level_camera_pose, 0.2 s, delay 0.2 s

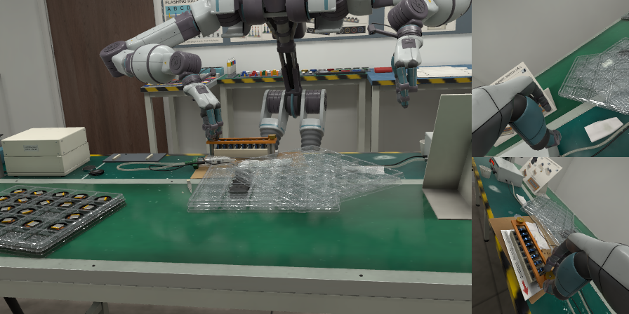R -104 356 1562, 1 100 0, 45 0 -89, 16, tips 21 39 153, 34 76 155, 9 77 155. L 441 233 1311, 0 100 -1, 18 1 98, 30, tips 22 -23 153, 22 -92 155, 9 -54 92. Base. Camera 441, -2 27 96, 100 6 0
R474589641501600500545500411016t500500500i500500500m500500500 L610558578500600499518501598030t500500500i500500500m500500500 B500500500

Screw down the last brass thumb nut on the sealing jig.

R474589640500600499534499406019t500499500i500501500m500501500 Lm500500499
